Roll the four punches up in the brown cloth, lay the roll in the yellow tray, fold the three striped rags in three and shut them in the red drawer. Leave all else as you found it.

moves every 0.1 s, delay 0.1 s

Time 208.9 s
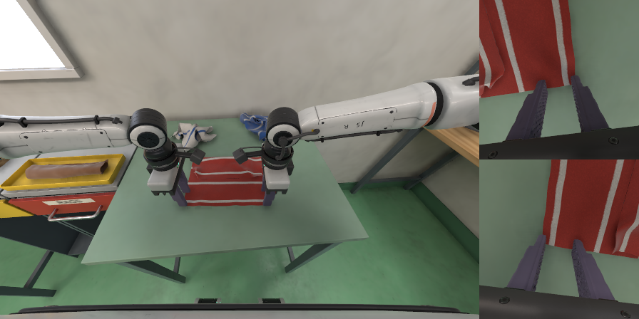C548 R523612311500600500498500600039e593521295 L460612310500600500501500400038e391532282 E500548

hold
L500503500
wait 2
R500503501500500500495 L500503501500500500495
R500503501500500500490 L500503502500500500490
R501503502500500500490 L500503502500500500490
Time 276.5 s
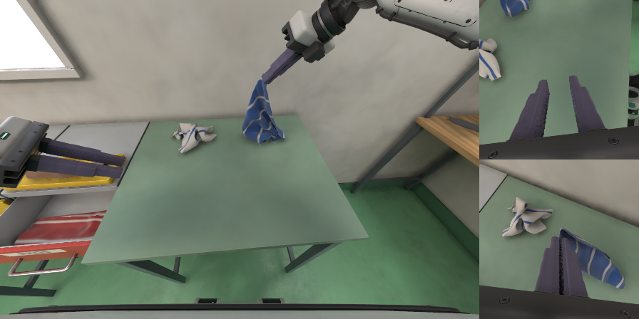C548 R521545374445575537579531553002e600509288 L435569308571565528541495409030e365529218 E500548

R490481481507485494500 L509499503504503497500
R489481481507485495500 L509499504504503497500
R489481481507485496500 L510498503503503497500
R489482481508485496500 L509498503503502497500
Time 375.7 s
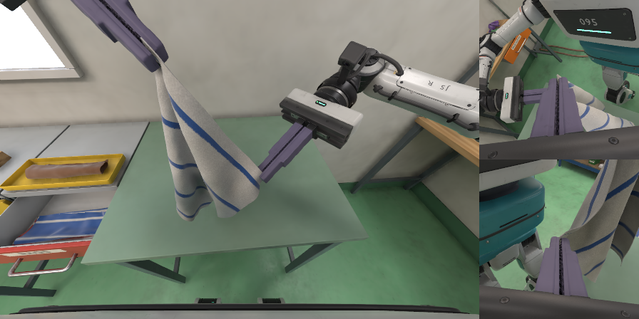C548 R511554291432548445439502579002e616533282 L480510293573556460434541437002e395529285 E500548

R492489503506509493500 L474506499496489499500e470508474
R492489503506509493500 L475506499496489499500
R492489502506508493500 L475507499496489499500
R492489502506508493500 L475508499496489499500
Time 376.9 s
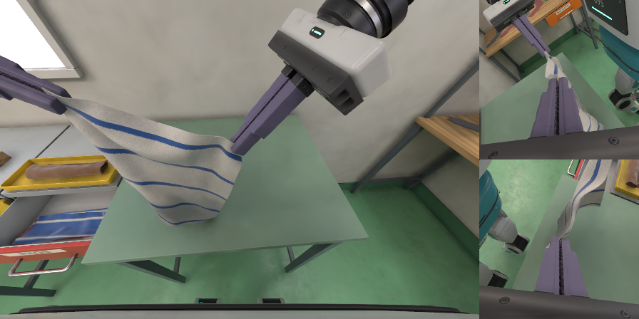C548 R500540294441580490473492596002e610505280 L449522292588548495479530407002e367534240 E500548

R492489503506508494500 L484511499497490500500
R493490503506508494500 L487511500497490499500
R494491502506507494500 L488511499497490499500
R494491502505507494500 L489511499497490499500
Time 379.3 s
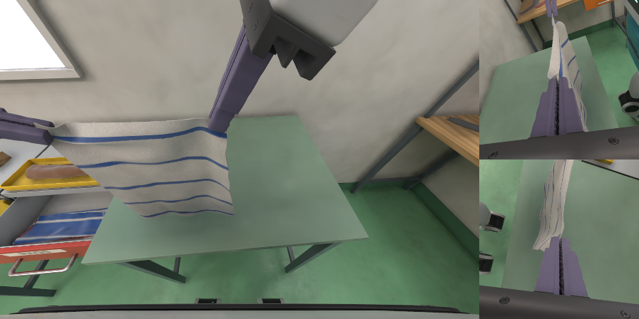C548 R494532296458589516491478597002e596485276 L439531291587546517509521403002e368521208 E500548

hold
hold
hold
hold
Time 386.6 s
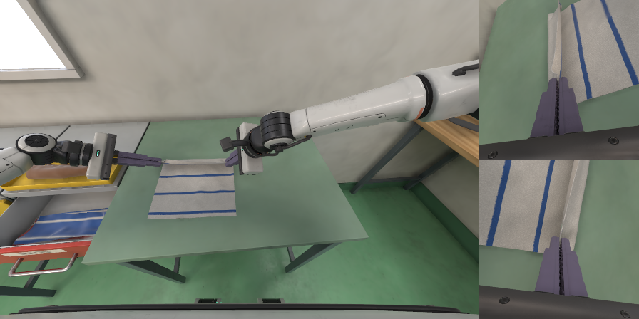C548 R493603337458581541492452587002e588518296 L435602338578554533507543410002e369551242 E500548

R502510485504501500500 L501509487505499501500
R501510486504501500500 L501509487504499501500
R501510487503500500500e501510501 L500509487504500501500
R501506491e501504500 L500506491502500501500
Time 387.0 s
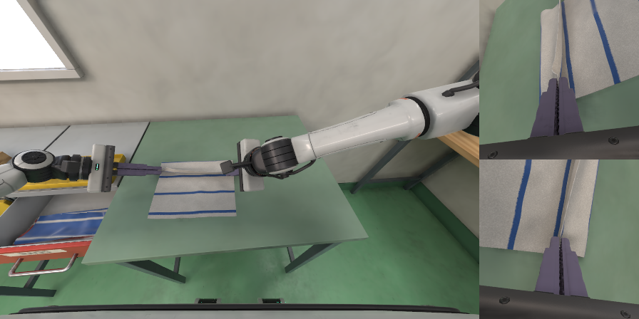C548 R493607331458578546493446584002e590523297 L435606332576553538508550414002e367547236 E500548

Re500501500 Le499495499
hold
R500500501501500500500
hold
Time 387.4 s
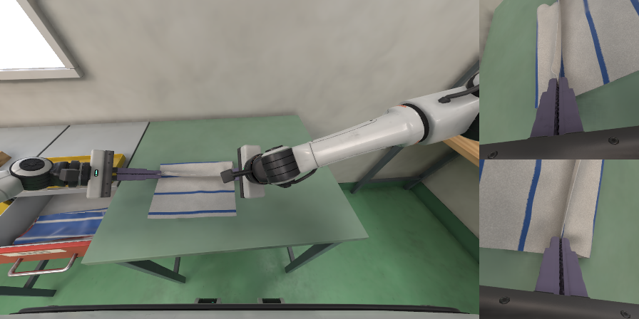C548 R494608329458578547493446584002e590523297 L435607330576553538507551415002e367546236 E500548

L499500500
hold
R501500499 L500502498
R501501498500500500512 L500503495500500500512
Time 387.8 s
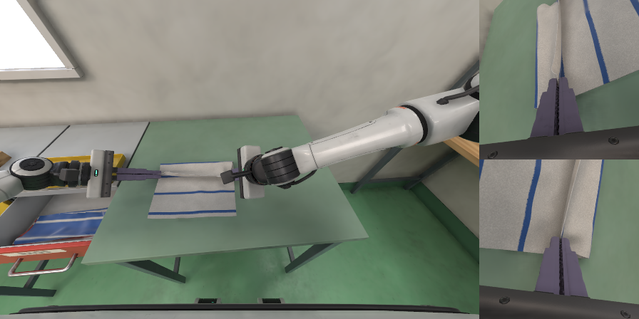C548 R494608329458577547493445583002e590524297 L435607330576553538507551414002e367546236 E500548

R501499496 L500501494
R501496494500500500526 L500497494500500500526
R501494494 L500495494
R501495494500500499528 L500495494500500500528
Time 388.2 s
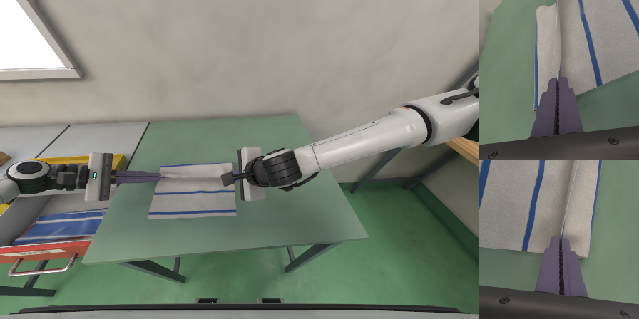C548 R494607327458577547493445583018e591523296 L435607327576553538508551414018e366544234 E500548

R500497496 L501496495
R499498498
hold
L500500500
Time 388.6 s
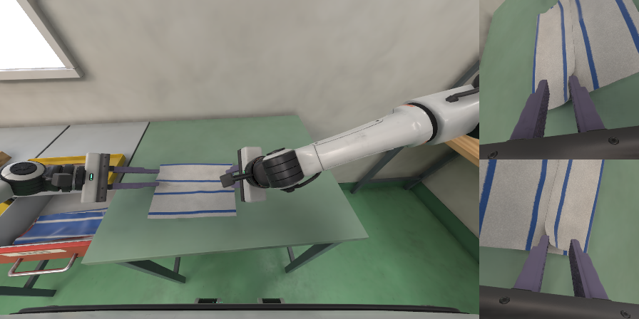C548 R494606326459578547492445583030e590522296 L435606326576553538507551414030e366543233 E500548

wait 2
R502499490498497498503 L499498489499502506503
R503497480497494495504e497483498 L500496478498505511505
R503496479496493493500 L501495476498507513500
R502497482495493492506 L501496480497507513506
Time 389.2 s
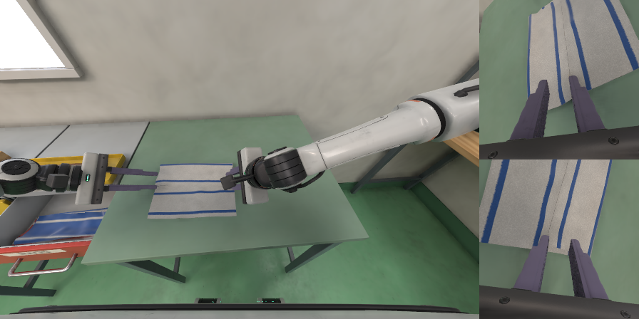C548 R495605320460581543485448584032e589516296 L435605320572561533498550413030e365537230 E500548

R501497485495492492500 L501497485497507514500
R500497486495491491500 L503497487497508515500
R500498488494491490500 L503497487496508516500
R499498489494490490504 L503498489496507516504
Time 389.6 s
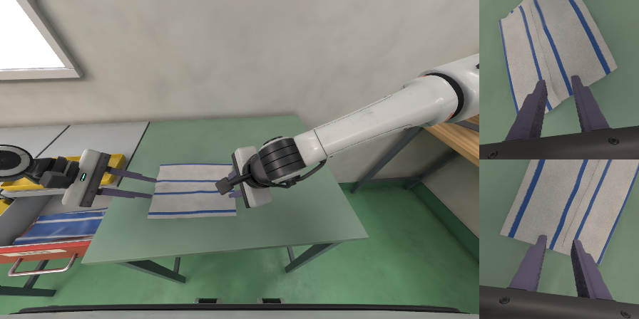C548 R495604314467589532468458585036e583508295 L436603313559577523477543413036e365537231 E500548

R499498490494490491500 L503498490497507515500
R500499489494490490500 L503499490497508515500
R500499489494490490500e483493501 L503500489497508516500
R499501489494490490500 L503501489497508516500
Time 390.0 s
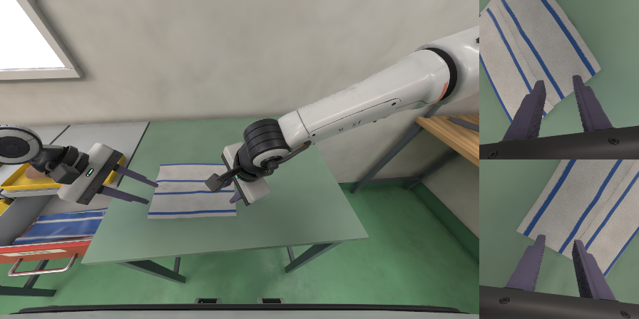C548 R495603309477595519450472582040e577504295 L438602308541590513458531415040e367544239 E500548

R500503490495490491500 L503504489496507515500
R500506490495491491503 L503506490496507515503
R500507490494491491500 L503508490497508515500
R500508491495491491500 L502509490497507514500
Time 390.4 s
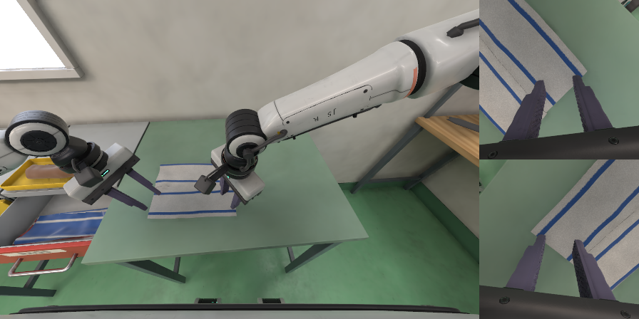C548 R495605304489599508435487575040e569506297 L439604304519598505443515419041e372551251 E500548

R501509492495492492500 L503510491497506513500
R500509493496493493500 L503509492498506512500
R500505496498496496500 L501506495499504507500
L500502498
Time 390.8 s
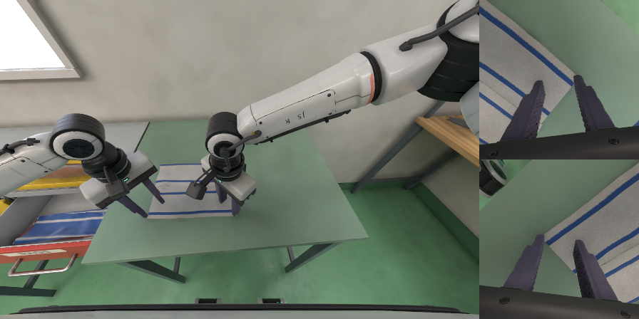C548 R495608301500600500426500567043e563509298 L440608300501600500434501425043e377555259 E500548

hold
hold
hold
hold
R500506501 L499505500
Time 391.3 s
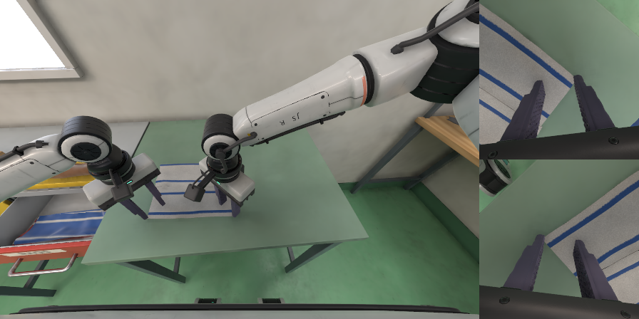C548 R495608301500600500426500567043e563509298 L440609300501600500434501425043e377555260 E500548

R500511501 L499510500
R500510501 L499510500500500501500
R500507500 L499507500
R500504500 L500504500
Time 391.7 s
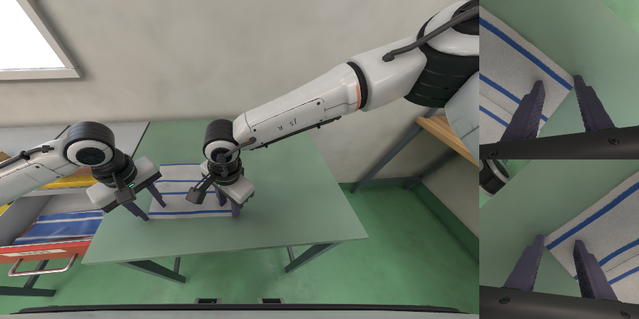C548 R495612301500600500426500567043e562511299 L440612300500600500434500425043e377556259 E500548

R500502500 L500503500
L500502500500500500497
hold
R500501500500500500493 L500501500500500500493
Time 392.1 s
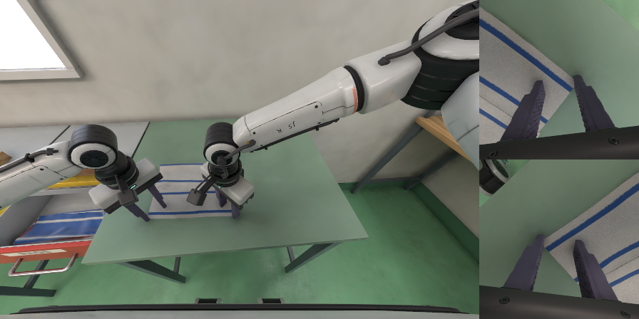C548 R495613301500600500426500567043e562512299 L440613300500600500434500425043e377556259 E500548

hold
hold
hold
R500501501500500500494 L500501500499500500494
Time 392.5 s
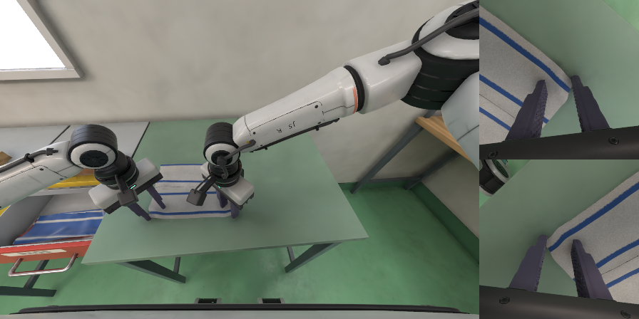C548 R495613301500600500426500567036e562512299 L440613300500600500434500425036e377556259 E500548

R499501501 L501501501
R498501502500500500494 L502501502500500500493
R497501503 L502501503
R497501503500500500493 L502501503500500500495
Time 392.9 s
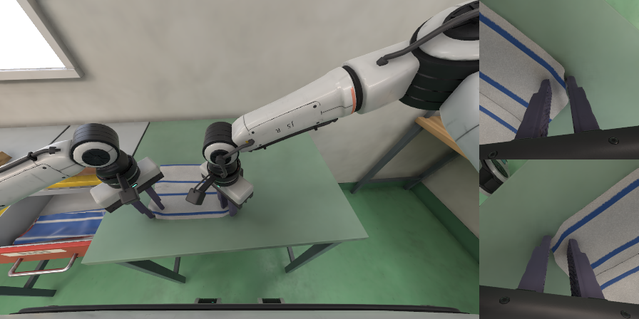C548 R494613302500600500426500567025e562512299 L440613300500600500434500425023e378557260 E500548

R498501503 L503501503
R498501502500500500494 L503501503500500500494
R497501502 L502501503
R497501503500499500496 L502501503500500500496
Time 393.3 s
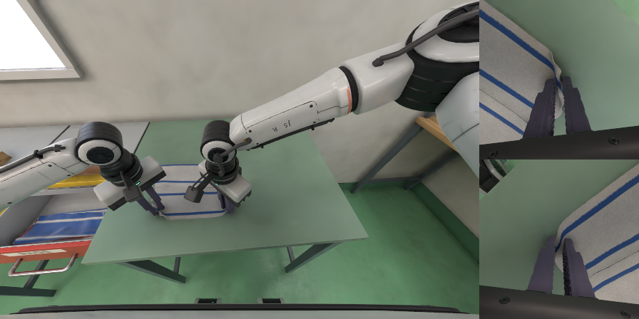C548 R493613303500600500426500567012e561512299 L441613302500600500434500425012e379557261 E500548

R497501503 L503501503
R497501502500500500495 L503501503500500500495
R497501502 L502501503
R497501502 L502501503
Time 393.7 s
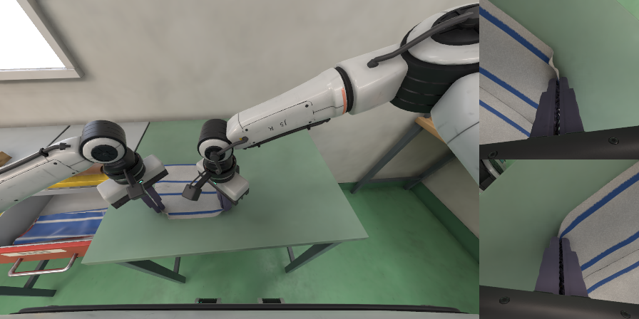C548 R492613304500600500425500567002e560513299 L442613303500600500434499425003e380558263 E500548

R498501503 L502501503
R498501503 L502501503
L502501502
hold
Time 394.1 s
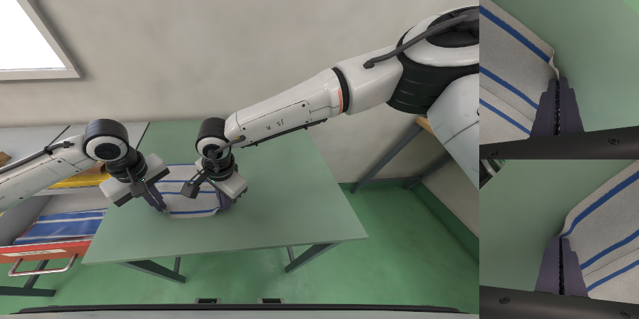C548 R491613305500600500426500567002e559513300 L443613304500600500434499425003e381558264 E500548

hold
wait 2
R500496501502505503500 L500496501503495497500
R500491502504509506500 L499491503505490494500
R500488504504511508500 L498489503505488493500
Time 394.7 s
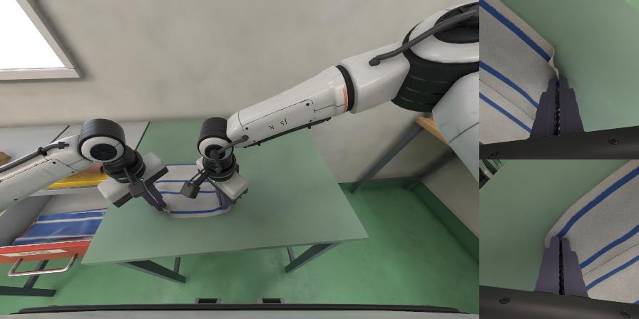C548 R491611305496600504430495572002e562511299 L443611304504600504440505420003e379557261 E500548

R499488505503512509500e517487496 L498489504505488492500
R499489506501512509500 L499489506503488491500
R500490506500512509500 L499489507501487490500
R500490508498512511500 L498491508500487489500
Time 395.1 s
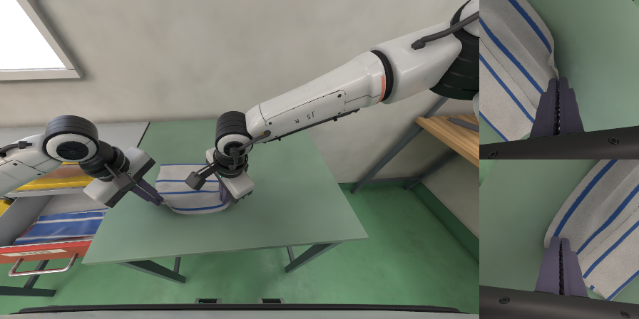C548 R491606308483598508446484583002e570507297 L442606306516598510458516411003e374553253 E500548

R500490510497512512500 L498491509499487489500
R499491511496512511500 L498491511498487488500
R499493511495512511500 L497492512497488488500
R499494512494512510500 L497493513496488489500
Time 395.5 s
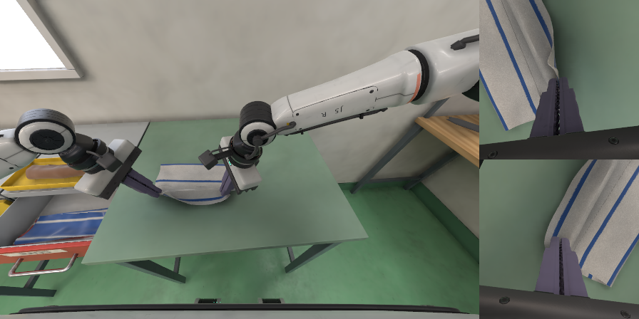C548 R491602312468594507466482592002e581510296 L441602311531594512479519404003e371550248 E500548

R499494513492511509500 L498494513494487491500
R499495514490511508500 L498496514491488491500
R499497515488511507500 L498496515489489491500
R499498516487510506500 L499497515489489492500
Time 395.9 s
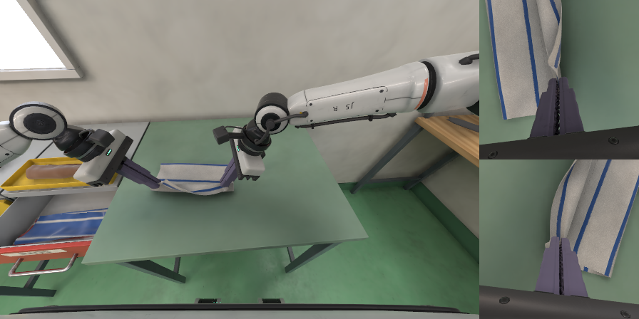C548 R490600318457590499484493599002e588517296 L440600317543590506499507400003e372552250 E500548

R499499516487510504500 L499499516488489494500
R499502515487510500500 L498502516487489497500e511505522
R498505515486510498500 L498505516486489500500
R498506515486510496500 L498506516486490502500
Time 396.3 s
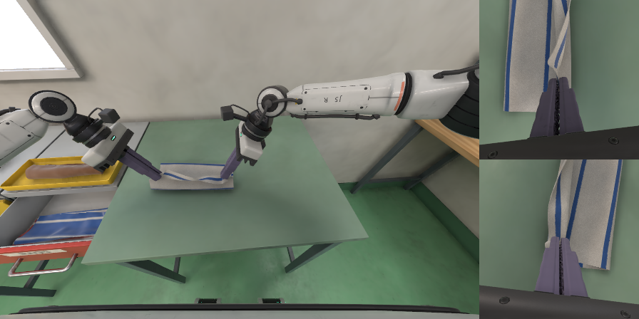C548 R490600325454588487499514599002e585524298 L439600324548588496516487402003e377554260 E500548

R499507514487509494500 L499507515486491504500
R499508513489509493500 L499508514487491505500
R499509513490509493500 L499509513488491505500
R499510512490509493500 L499510512489491506500
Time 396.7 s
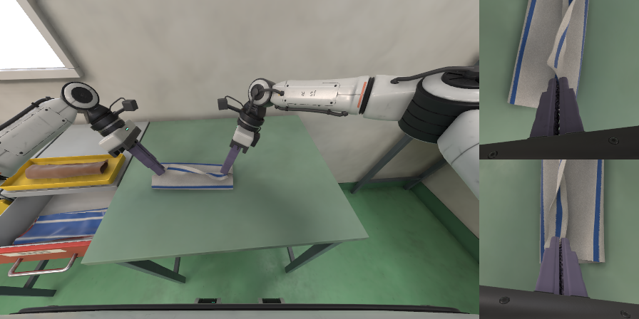C548 R489604331460589476515532594002e573528301 L439604331544588484531468410003e385556271 E500548

R499511511491508493500 L499511511489491506500
R499511510492508492500 L499511511490492507500
R499511509493507492500 L499510510492493507500
R499507505496504495500 L499507506495496505500
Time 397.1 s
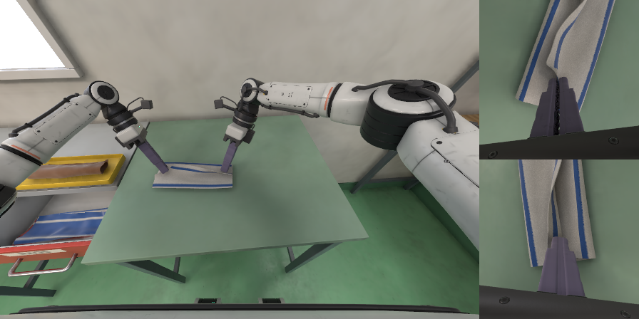C548 R489608336467589469530541586000e560533302 L439608335538589475545459421003e394556280 E500548

R500502501
hold
R500500500500500500500
hold
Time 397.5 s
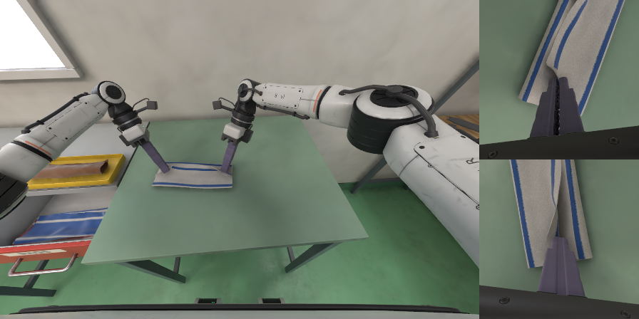C548 R489609336468589468532542585000e558533302 L438609336537589474546458422003e395556281 E500548

R500494502504500500500
R501485505510500500500
R502482503514501500500
R502484496517501499500
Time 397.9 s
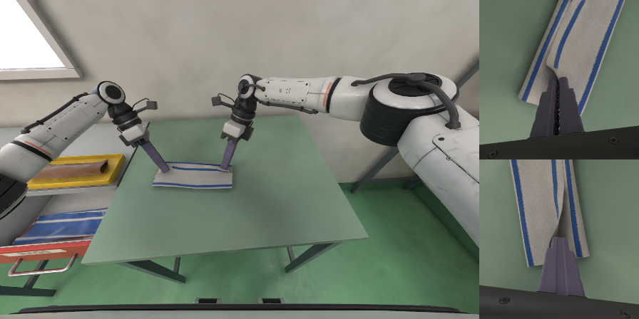C548 R489604337468593480532531589000e565526302 L438609336537589474546458422003e395556281 E500548

R502489491518500499500
R501494489518500500500
R501498486517500500500
R500499484515500500500
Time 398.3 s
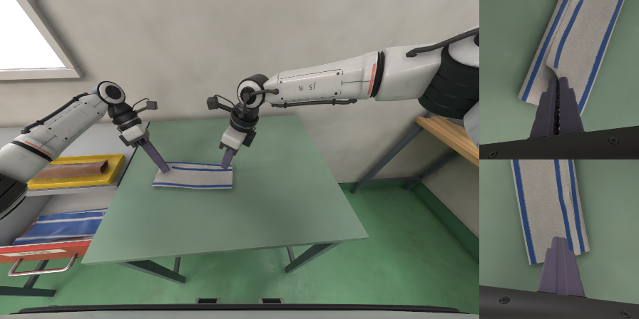C548 R490601333469595507533504594000e575512298 L438609336537589474546458422003e395556281 E500548

R500500488509500500500
R500500495503500500500
hold
hold
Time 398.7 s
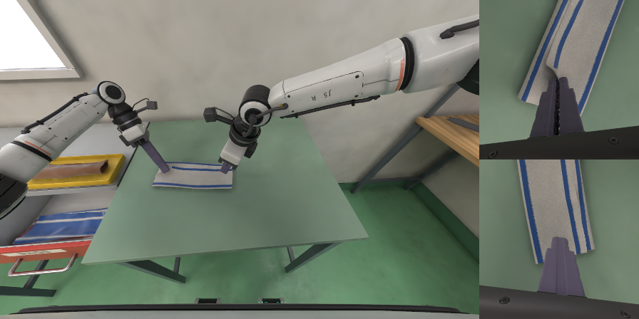C548 R490601330469594515533496594000e576507296 L438609336537589474546458422003e395556281 E500548

L499499502499500500511
L498499504499500500523
L497499506500500500500
L497498505501500500516
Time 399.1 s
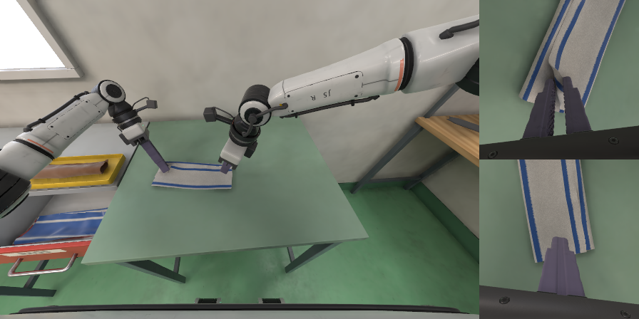C548 R490601330469594515533496594000e576507296 L437609337537589473546458422026e396555282 E500548

L497494504
L497490503500500500500
L496486501
L494483500
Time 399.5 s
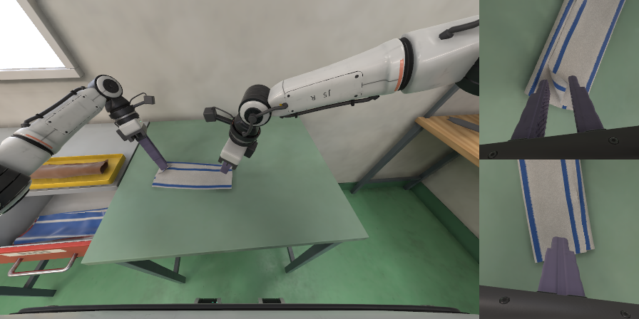C548 R490601330469594515533496594000e576507296 L436605339537589473546458422028e397553283 E500548

R500500499 L491484499
L491487497e494492498
L494492497e494492498
hold
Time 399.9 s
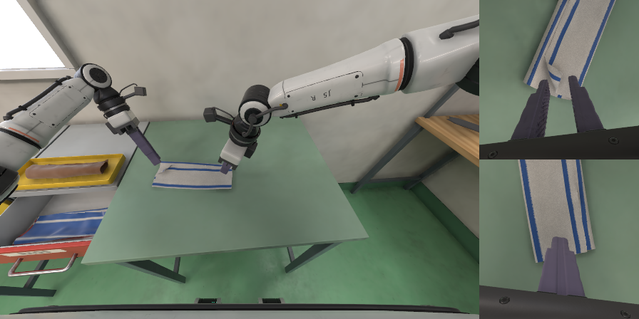C548 R490601329469594515533496594000e576507297 L433599338537589474546458422028e394550282 E500548

hold
hold
hold
L505500497502498503491
L511501494504495505484
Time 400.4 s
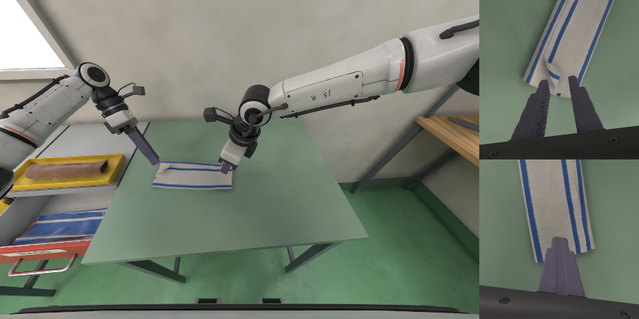C548 R490601329469594515533496594000e576507296 L433599337536589474546458422028e393550282 E500548

R500500500 L512501492505494506500
L512502492505495506479
L512503492505495506500
L512505492505494506495
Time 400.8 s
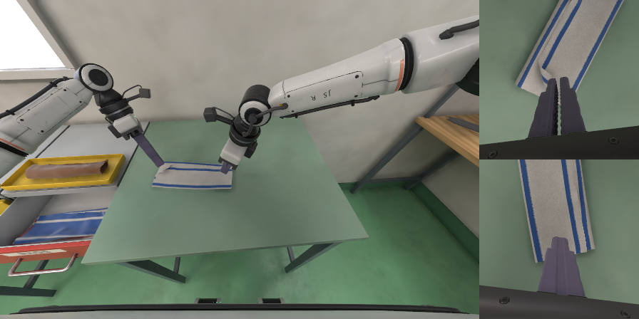C548 R490601329469594514533497594000e576507297 L438600334529594484556470423005e389551277 E500548

L511508492506493506500
L509512493506494506500
L504515496503496504500
L499515501
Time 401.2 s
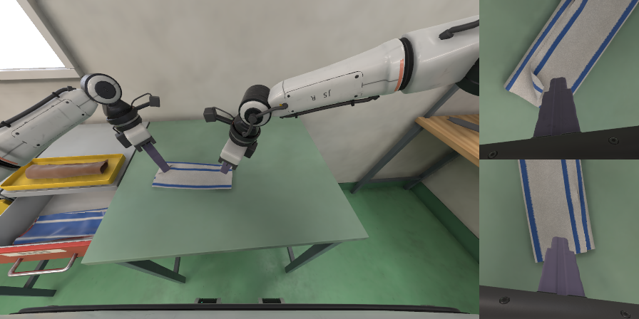C548 R490601330469594514533496594000e576507297 L443604331521598495566482427000e387553274 E500548

L494510506500500500500
L491503509
L490498511
L489497512
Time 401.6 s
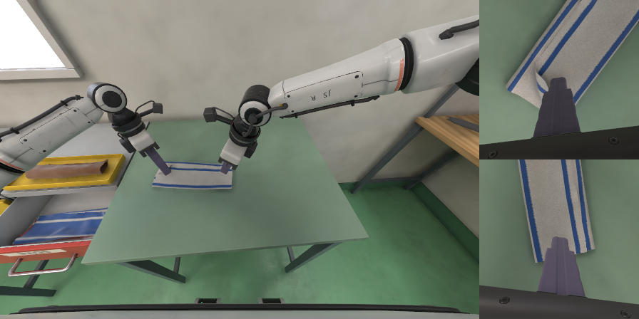C548 R490601329469594515533496594000e576507297 L440607334520598495566482427000e387553274 E500548

L489497513500499500500
L488496512500499499500
L488495511500497496500
L489494509500494493500
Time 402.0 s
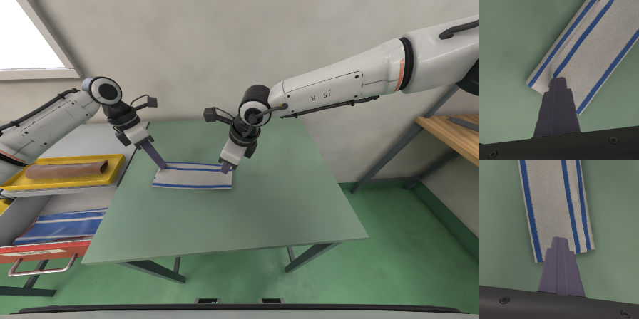C548 R490601329469594515533496594000e576507296 L435605339522597495567481428000e388552275 E500548

L489493505499493493500
L489492502498493493510
L490491501498493492508
L491490500499493493500
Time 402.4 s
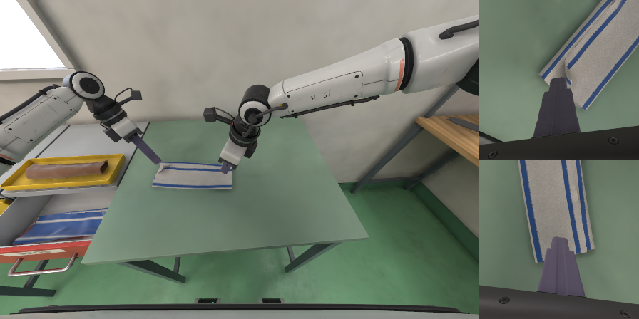C548 R490601329469594515533496594000e576507296 L430602341534594496571471436000e385552273 E500548

L494494500499495496500
hold
L500500500
hold
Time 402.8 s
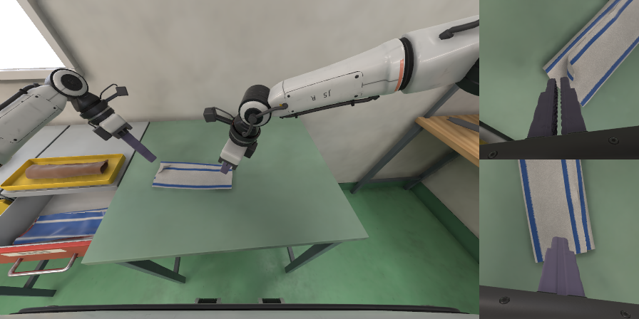C548 R490601329469594515533496594000e576507296 L428600341539592497573467441006e384552272 E500548

hold
hold
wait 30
L505500497501501502504
L511501495501502504494
